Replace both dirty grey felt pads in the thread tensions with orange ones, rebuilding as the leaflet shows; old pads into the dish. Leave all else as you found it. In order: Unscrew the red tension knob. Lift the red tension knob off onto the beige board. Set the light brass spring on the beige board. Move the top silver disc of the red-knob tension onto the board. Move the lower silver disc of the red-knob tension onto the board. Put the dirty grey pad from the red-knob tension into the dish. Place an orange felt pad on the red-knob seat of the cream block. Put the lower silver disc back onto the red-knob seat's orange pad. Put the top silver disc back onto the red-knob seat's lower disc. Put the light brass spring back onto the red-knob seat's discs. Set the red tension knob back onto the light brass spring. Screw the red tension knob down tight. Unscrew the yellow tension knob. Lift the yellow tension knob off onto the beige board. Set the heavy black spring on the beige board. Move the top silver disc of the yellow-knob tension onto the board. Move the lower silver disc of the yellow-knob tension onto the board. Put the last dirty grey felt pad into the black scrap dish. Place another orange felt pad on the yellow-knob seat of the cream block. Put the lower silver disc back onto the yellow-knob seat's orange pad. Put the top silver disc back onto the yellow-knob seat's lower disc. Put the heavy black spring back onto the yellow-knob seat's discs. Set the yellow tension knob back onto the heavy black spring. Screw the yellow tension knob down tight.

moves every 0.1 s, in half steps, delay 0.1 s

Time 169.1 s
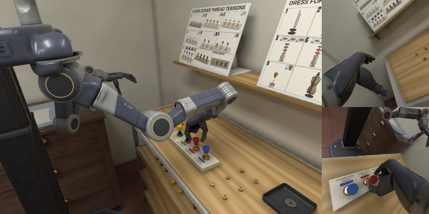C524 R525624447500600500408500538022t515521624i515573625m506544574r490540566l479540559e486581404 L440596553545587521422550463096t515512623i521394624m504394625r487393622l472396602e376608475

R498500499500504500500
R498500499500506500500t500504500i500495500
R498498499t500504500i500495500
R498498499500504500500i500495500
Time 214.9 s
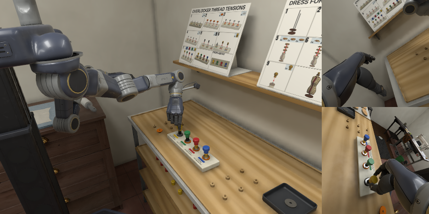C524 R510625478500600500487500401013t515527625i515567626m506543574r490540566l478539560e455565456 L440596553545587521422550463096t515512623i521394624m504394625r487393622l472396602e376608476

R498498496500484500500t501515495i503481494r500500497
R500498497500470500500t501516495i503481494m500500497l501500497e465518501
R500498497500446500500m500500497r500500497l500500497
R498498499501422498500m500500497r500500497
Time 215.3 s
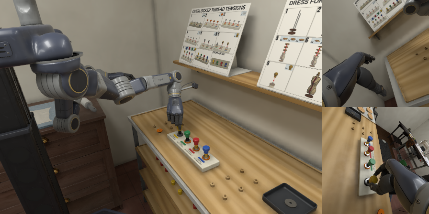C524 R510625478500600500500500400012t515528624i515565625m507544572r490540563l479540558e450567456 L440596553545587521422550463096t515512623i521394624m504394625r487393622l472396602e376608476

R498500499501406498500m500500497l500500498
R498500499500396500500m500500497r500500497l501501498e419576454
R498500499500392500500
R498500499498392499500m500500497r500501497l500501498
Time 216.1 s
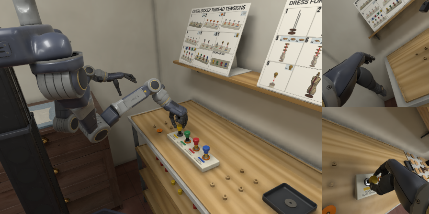C524 R510625478500600500600500494012t515528624i515565625m507544565r490541558l479541553e424597433 L440596553545587521422550463096t515512623i521394624m504394625r487393622l472396602e376608476

R500500497500394500500m500501499r500501499l500501499
R498500496502396501500
R498500496502396501500
R500502497500394503500
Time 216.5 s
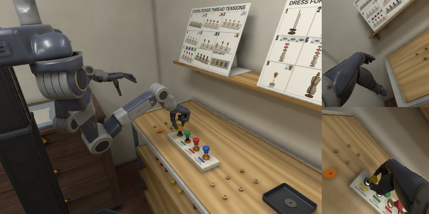C524 R510625478500600500573500569012t516528624i515565625m507545563r490542556l478541551e429602425 L440596553545587521422550463096t515512623i521394624m504394625r487393622l472396602e376608475

R500500497500392503500e573472534
R500500497502390501500
R500500497502390501500
R500500497499392502500
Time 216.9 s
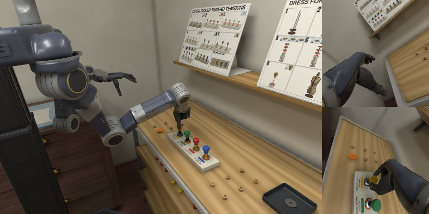C524 R510625479501600500488500599012t516527624i515564625m507545563r490542556l478542551e450595431 L440596553545587521422550463096t515512623i521394624m504394625r487393622l472396602e376608475

R500500497499392502500
R501500496499394502500t499516495i503484495r500501499e585436518
R501500496499410502500
R501500496499430502500
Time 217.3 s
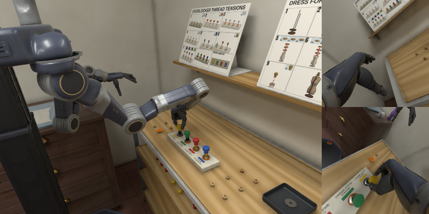C524 R510625479501600501426500567012t517527624i515564625m507545563r490542556l478542551e464586434 L440596553545587521422550463096t515512623i521394624m504394625r487393622l472396602e376608475

R501500493499458502500
hold
hold
R498498499500500500500
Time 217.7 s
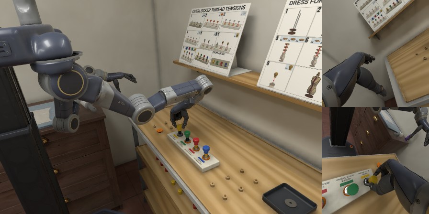C524 R510625478500600501408500538012t516527624i516564625m507545563r490543556l478542551e471579435 L440596553545587521422550463096t515512623i521394624m504394625r487393622l472396602e376608475

hold
hold
hold
R501500496497502500500t499515496i502485495
R501500496497504500500t499507498i500493498
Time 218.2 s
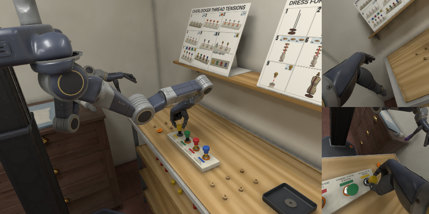C524 R510625479501600501408500538012t516527624i516564625m507545563r490543556l478542551e470579435 L440596553545587521422550463096t515512623i521394624m504394625r487393622l472396602e376608475

R501500496497506500500t500499500i500501500
R501500496499512502500t500498500i500501500
R500500497500546500500t501497500i501502500
R498500499500582500500t501496500i501503500
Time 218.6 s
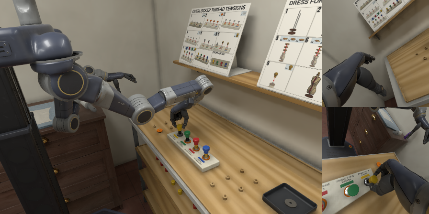C524 R510625478500600500412500547015t515526624i516567625m507545563r490543556l478542551e468583434 L440596553545587521422550463096t515512623i521394624m504394625r487393622l472396602e376608475

R498498496500596500500i500503500
R498498496500600500500t500498500i500504500m500500501r500500501l500500501
R498500499500600500500i499503500m500499505r500498504l500500503e418546488
R498500499500600500500t499499501m500498507r500497505l500499503
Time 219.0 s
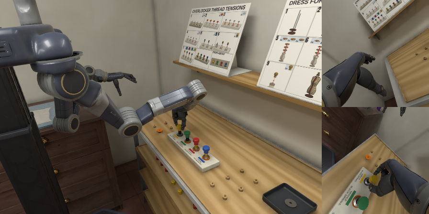C524 R510625478500600500467500594020t516522624i516571625m507545563r490543556l478542551e451595431 L440596553545587521422550463096t515512623i521394624m504394625r487393622l472396602e376608475

R498498499500600500500m500498507r500498506l501498505
R498498499500600500500m499500506l500499503
R498498499500600500500e433522477
R498500499500600500500m500501503r500500502l500500502
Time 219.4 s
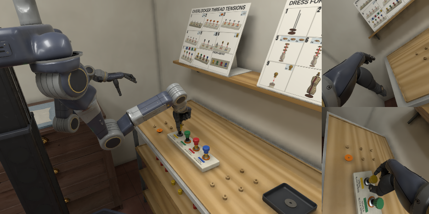C524 R510625478500600500543500591021t515521625i515572625m506543572r490540563l478540556e434602425 L440596553545587521422550463096t515512623i521394624m504394625r487393622l472396602e376608475

R498500499500600500500r500500502
R498500499500600500500r500500502e460492516
R499500502498600499500r500500502l500500501
R499500502498600499500l500500501
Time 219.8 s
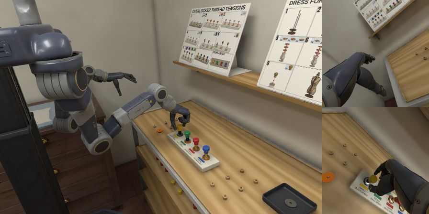C524 R510625478500600501593500536022t515521625i515572625m507544574r490540565l478540558e425601427 L440596553545587521422550463096t515512623i521394624m504394625r487393622l472396602e376608475

R497498500499600502500
R497498500499600502500l501499501
R498500499497600500500
R498500499497600500500
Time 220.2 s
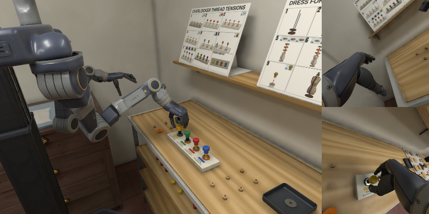C524 R510625478500600501592500461022t515521625i515572625m507544574r490540566l479539559e426591441 L440596553545587521422550463096t515512623i521394624m504394625r487393622l472396602e376608475

R498498499499602502500
R498496499500602500500
R501496498500600500500
R500498497500596500500
